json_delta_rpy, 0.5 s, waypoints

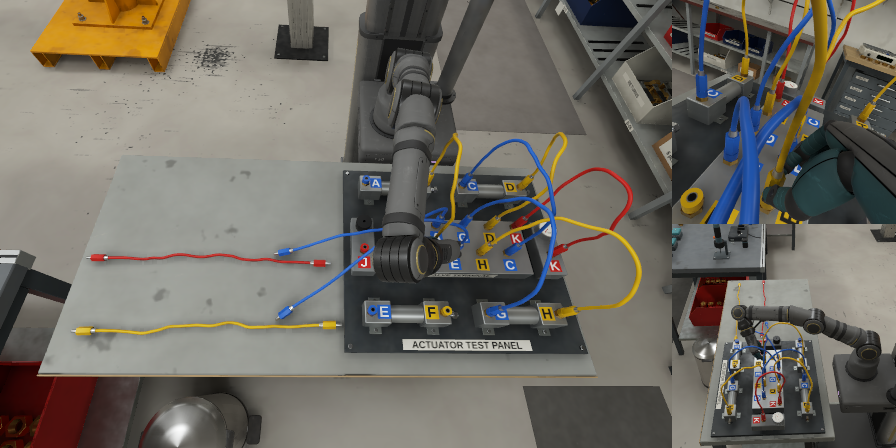R 510 21 908, -47 2 -88, 6 100 -1, 2, tips 12 29 104, 14 49 105, 6 38 53. Base. Camera 758 -197 1482, -45 4 -89, -2 100 5

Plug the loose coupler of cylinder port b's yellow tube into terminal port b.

{"arm": {"position": {"x": -0.4, "y": -0.6, "z": -9.5}, "rotation": {"roll": 0.1, "pitch": 0.0, "yaw": 0.0}, "grip": 0.00, "thumb": {"thumb_x": 3.8, "thumb_y": 25.9, "thumb_z": -12.0}, "index": {"index_x": 4.2, "index_y": -24.1, "index_z": -12.1}, "middle": {"middle_x": 0.0, "middle_y": 0.0, "middle_z": -0.1}}, "base": {"forward": -0.1, "left": 0.0, "turn_left": 0.0}}
